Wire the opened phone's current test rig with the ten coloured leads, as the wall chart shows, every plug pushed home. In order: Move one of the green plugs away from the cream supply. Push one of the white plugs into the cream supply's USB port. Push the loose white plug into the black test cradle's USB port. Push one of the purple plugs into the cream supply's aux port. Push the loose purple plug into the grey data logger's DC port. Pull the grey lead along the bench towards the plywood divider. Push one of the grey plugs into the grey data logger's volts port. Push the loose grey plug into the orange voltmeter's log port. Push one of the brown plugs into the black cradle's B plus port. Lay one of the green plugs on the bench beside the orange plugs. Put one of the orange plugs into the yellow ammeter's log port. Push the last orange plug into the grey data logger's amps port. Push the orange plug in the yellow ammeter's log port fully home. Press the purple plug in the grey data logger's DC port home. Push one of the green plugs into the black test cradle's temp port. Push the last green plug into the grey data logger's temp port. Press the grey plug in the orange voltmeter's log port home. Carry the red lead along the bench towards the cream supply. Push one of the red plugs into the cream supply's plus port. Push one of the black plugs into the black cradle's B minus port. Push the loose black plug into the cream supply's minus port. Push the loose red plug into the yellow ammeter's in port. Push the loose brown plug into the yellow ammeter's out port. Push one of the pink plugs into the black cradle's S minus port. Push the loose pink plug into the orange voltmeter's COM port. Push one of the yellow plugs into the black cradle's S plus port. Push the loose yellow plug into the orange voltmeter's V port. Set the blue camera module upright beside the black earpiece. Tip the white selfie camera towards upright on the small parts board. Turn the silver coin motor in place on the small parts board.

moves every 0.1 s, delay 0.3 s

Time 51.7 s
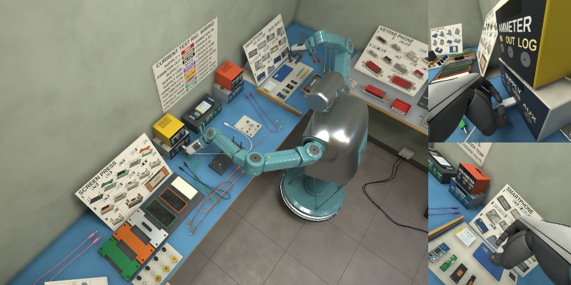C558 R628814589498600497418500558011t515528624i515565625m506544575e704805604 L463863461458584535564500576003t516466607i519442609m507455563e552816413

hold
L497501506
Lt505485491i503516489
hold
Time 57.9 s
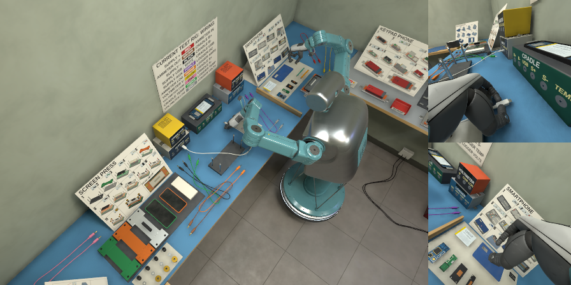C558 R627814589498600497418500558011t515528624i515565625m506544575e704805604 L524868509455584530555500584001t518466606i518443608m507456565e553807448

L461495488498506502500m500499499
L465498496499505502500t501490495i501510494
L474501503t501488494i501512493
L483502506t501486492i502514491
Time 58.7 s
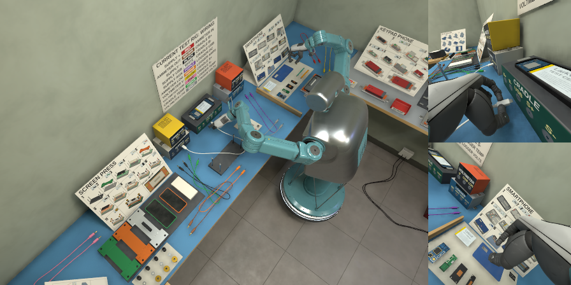C558 R627814589498600497418500558011t515528624i515565625m506544575e704805604 L502863505456584532565504576001t517465606i522444608m507455562e552807440

hold
L497501501500504500500
L495502502500507500500
L496501501499505500500
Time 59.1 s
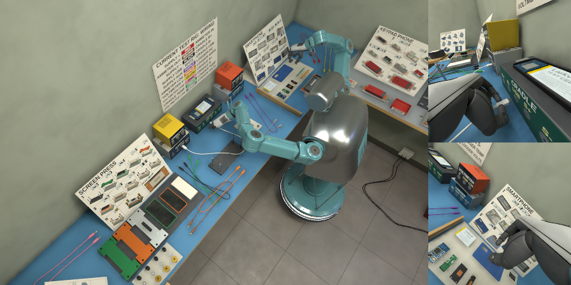C558 R627814589498600497418500558011t515528624i515565625m506544575e704805604 L501863505456584533565504576002t518466606i518443608m507455562e552807440

L499500501
hold
hold
L499500500
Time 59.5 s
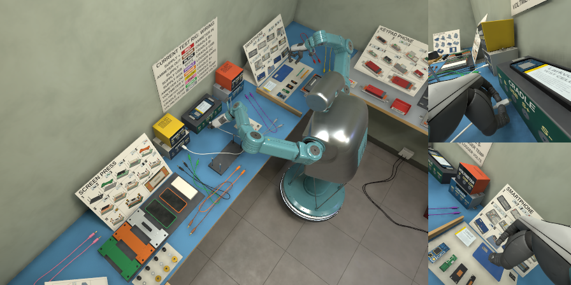C558 R627814589498600497418500558011t515528624i515565625m506544575e704805604 L500863505459584535569505572002t518466606i518443608m507455562e552807439

L497500501
L497500502
L497500502
L497500502
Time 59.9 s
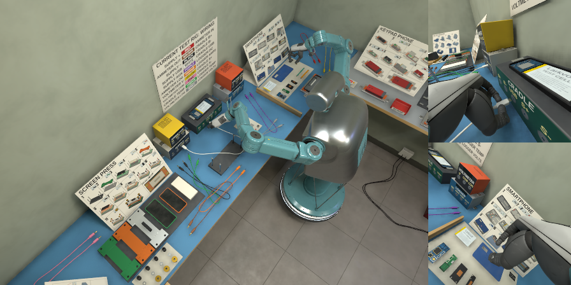C558 R627814589498600497418500558011t515528624i515565625m506544575e704805604 L500863506458584535569505572002t518466606i518443608m507455562e552807439

hold
L498500501t501490495i502510494
L498501501t501488494i503512493
L498500502t501486492i503514491
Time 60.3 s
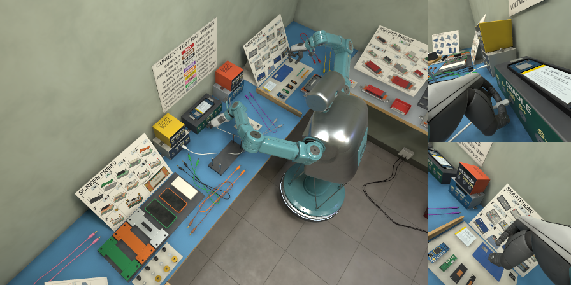C558 R628814589498600497418500558011t515528624i515565625m506544575e704805604 L499863506459584535569505572002t518466606i518443608m507455562e552808440

Lt502484491i504515490
L499500503t502482490i504517488
Lt503480488i505519486
hold
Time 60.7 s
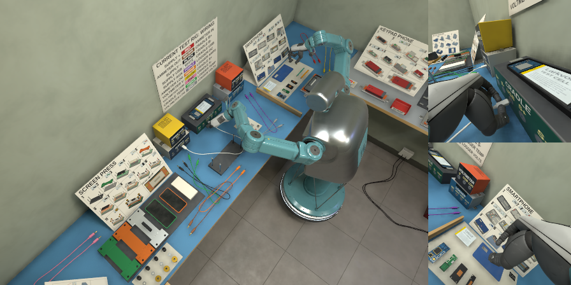C558 R628814589498600497418500558011t515528624i515565625m506544575e704805604 L498863506459584535569505572002t518466606i518443608m507455562e552808440

L499499502
hold
L498499503
L497499505
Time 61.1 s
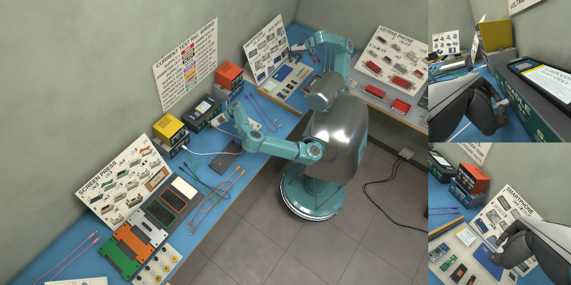C558 R628814589498600497418500558011t515528624i515565625m506544575e704805604 L498863507458584535569505572002t518466606i518443608m507455562e552808440

L496499506
L496499507501501500500
L496499507
L496499507
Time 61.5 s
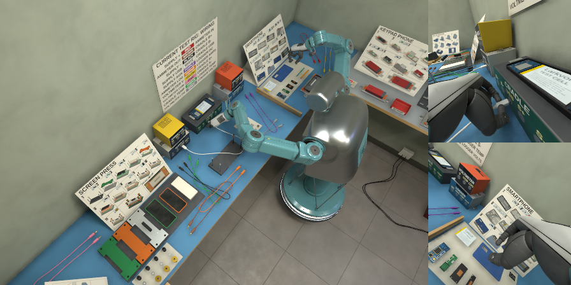C558 R628814589498600497418500558011t515528624i515565625m506544575e704805604 L498863507459584534569505572002t517466606i518443608m507455562e552808441

hold
hold
L498499505
hold
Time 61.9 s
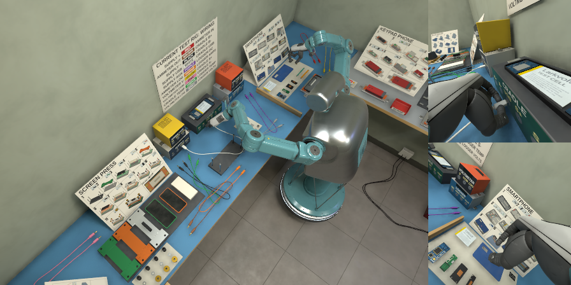C558 R628814589498600497418500558011t515528624i515565625m506544575e704805604 L497863508459584535569504572001t517466606i518443608m507455562e552808441

hold
L500499504
L501499503
hold
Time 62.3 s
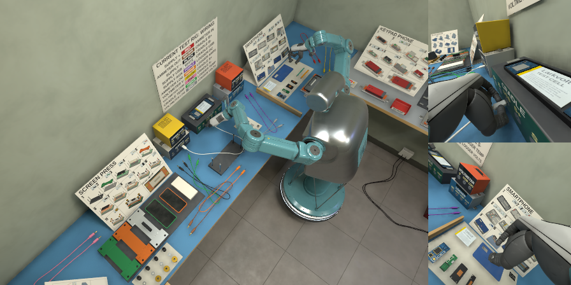C558 R628814589498600497418500558011t515528624i515565625m506544575e704805604 L497863508459584535569504572001t517466606i518443608m507455562e552808442

L500499504
L499499505
L497499506
L497499506497501502500
L497499507496501504500
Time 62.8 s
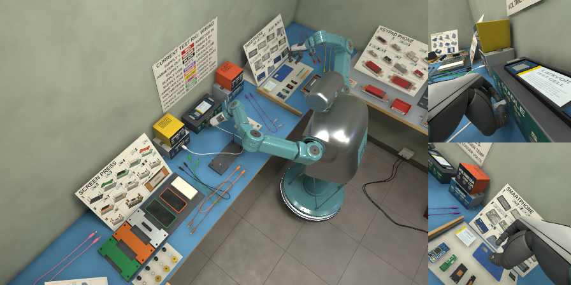C558 R628814589498600497418500558011t515528624i515565625m506544575e704805604 L497863508459584535569504572001t517466606i518443608m507455562e552808442

L497499507502500500500
L496499507508500494500
L497499506505501496500
L498499506498501502500
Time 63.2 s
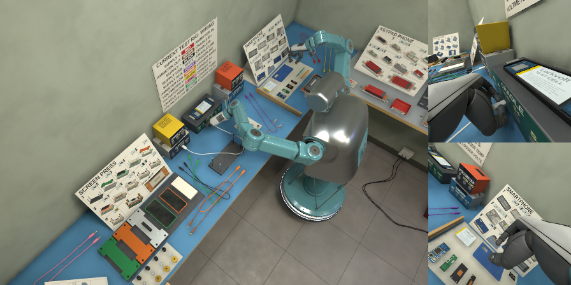C558 R628814589498600497418500558011t515528624i515565625m506544575e704805604 L497863508457584532569508572001t517466606i518443608m507455562e552808443

hold
L498499506
hold
hold
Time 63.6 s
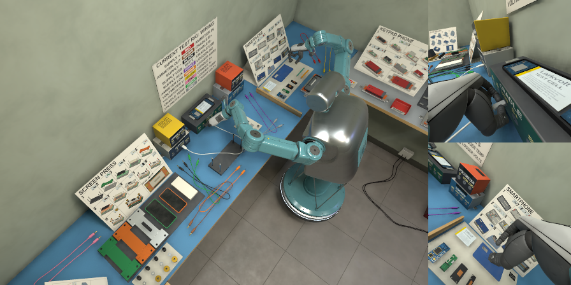C558 R628814589498600497418500558011t515528624i515565625m506544575e704805604 L496863509459584535569504572001t517466606i518443608m507455562e552809443

L500499503t503485492i503515491
L501499501t501495497i501506497
L501499501t500501500i500499500
L501498501t500502500
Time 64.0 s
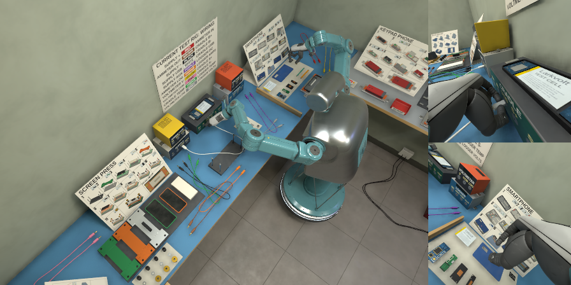C558 R628814589498600497418500558011t515528624i515565625m506544575e704805604 L496863509459584535569504572001t517466606i518443608m507455562e552809443

L504492498i500498500
L508484493t500503500i500498499
L514473486t500506501i499493499m500500502
L519466479t500504500m500501506e504478474
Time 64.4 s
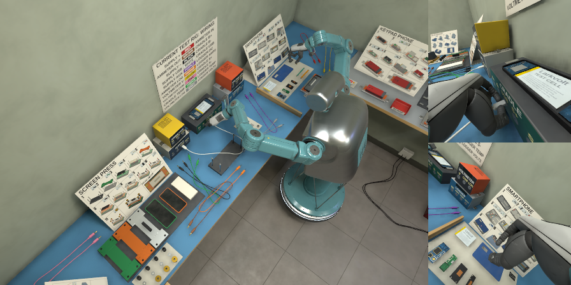C558 R627814589498600497418500558011t515528624i515565625m506544575e704805604 L497862509459584535569504572004t517467606i518441609m507455562e552808442

L523462472499501500500m500502507e506475467
L525462468498504499500m500502508e509476461
L525469466495509498500t501500500m499500506e510482456
L523476466493513498500e510491453
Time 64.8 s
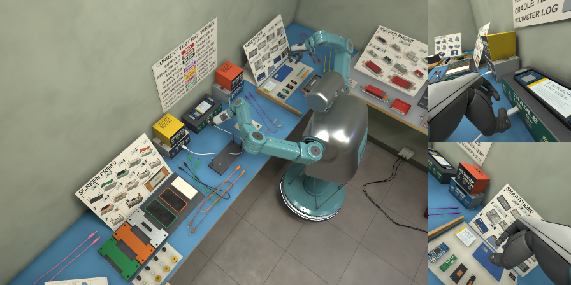C558 R628814589498600497418500558011t515528624i515565625m506544575e704805604 L504848500458584536570504571011t517472607i517435608m507456567e553799431

L520484469492516498500m500499502e510498455
L518489473492518497500e511501459
L520491471490521497500m500500501e514504455
L522492467488526497500e516514451
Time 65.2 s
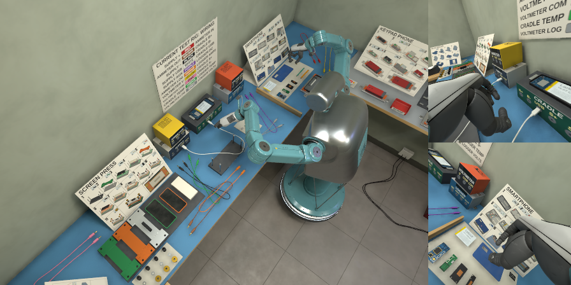C558 R627814589498600497418500558011t515528624i515565625m506544575e704805604 L515837485468588535583509555012t517472607i517434608m506457573e557795412

L524492463487529496500e518524449
L525492461486530496500e520529452
L526491461486530497500e521530459
L526491462486530497500e521528465
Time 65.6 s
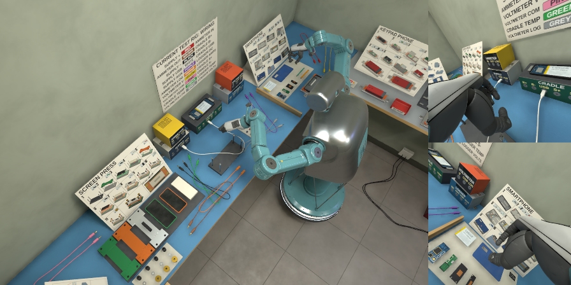C558 R627814589498600497418500558011t515528624i515565625m506544575e704805604 L524834473482594530597511524012t518472607i517434608m506457574e564800392

L525492462485530496500
L524492464486529496500
L520493472489523496500
L514495481492516497500
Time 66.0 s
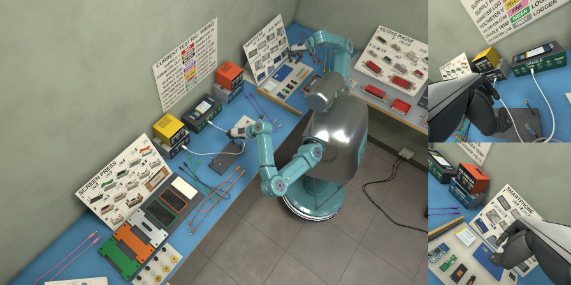C558 R627814589498600497418500558011t515528624i515565625m506544575e704805604 L536831456496599514597507478012t518472607i517434608m506457574e573812376

L507497490496508498500
hold
hold
L499501500499500500500
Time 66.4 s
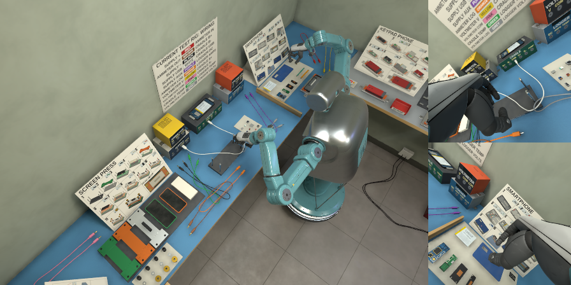C558 R627814589498600497418500558011t515528624i515565625m506544575e704805604 L542829447501600503589500454012t518472607i517434608m506457574e578816371

hold
L500500500
hold
Lt500502504i499496506
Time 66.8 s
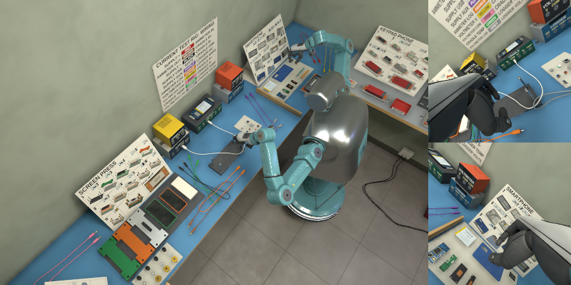C558 R627814589498600497418500558011t515528624i515565625m506544575e704805604 L542829446502600502589500454012t518472607i517434608m506457574e577815371

Lt500513514i497484515
Lt500528517i497470516
Lt501532513i499467509
Lt498527504
Li502490498
Lt498507498i501497499
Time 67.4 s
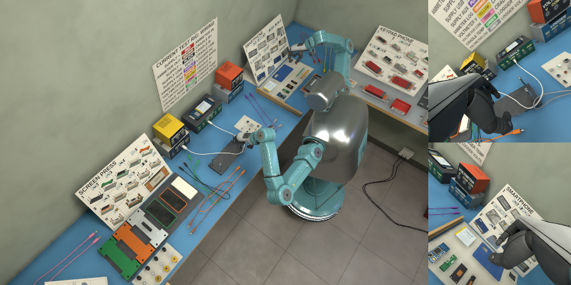C558 R627814589498600497418500558011t515528624i515565625m506544575e704805604 L542829446502600502589500454042t518490622i514411624m506457574e577815371

hold
Li500499500
hold
hold
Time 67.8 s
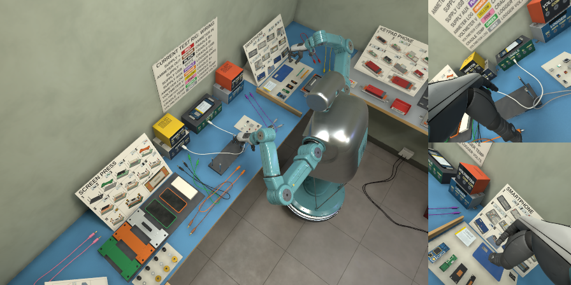C558 R627814589498600497418500558011t515528624i515565625m506544575e704805604 L542829446502600502589500454070t516511623i515395624m506457574e577815371

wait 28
L502502506501502499500t500490502i500504502
L505505514502504499500t500484502i500510502
L509509524503506498500t500483501i500511501
L513511533504508497500t499488500i499511500
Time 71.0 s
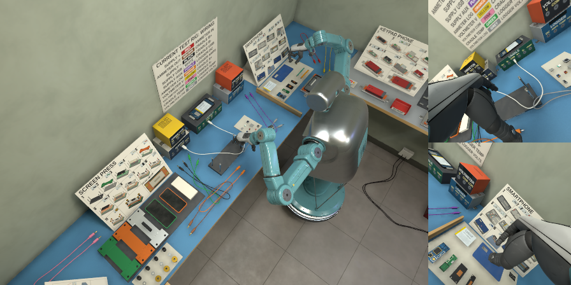C558 R627814589498600497418500558011t515528624i515565625m506544575e704805604 L542829447502600503589500454071t516512623i515394624m506457574e577815372

L517515542505511496500t499489500
L519517548506513495500t500487500i500508499
L519517550506514495500t500484500i500511500
L519517550507513495500i500512500
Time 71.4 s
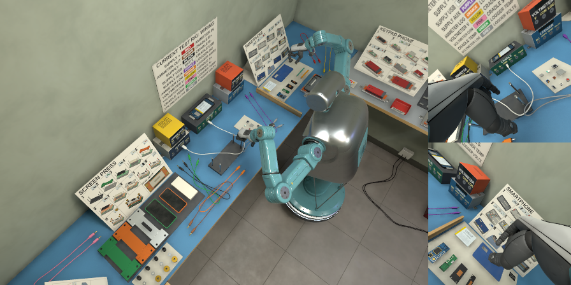C558 R627814589498600497418500558011t515528624i515565625m506544575e704805604 L547833458506600507584499445046t515493624i515409626m506457574e573813376

L517516546506512496500t500491500i500512500
L515513539505510496500t500493500i500512500
L511509528504508497500t500499500i500512500e489497516
L507506518503505498500t500497500i500505500e493498510
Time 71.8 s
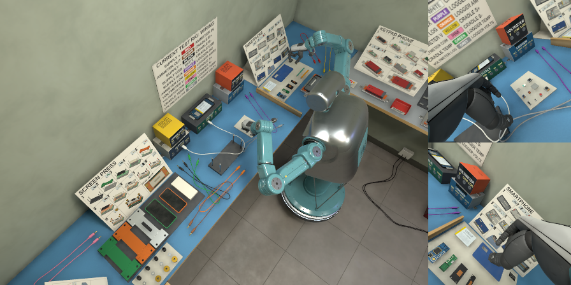C558 R627814589498600497418500558011t515528624i515565625m506544575e704805604 L555840479515598513571498430024t515478624i515421625m506457574e565810386

L503503509t500498500i500505500e497499504
Lt501492498i501507498e499500501
L500500500501500500500t500498500i500503500
L500500500t501494498i501507498m500500499
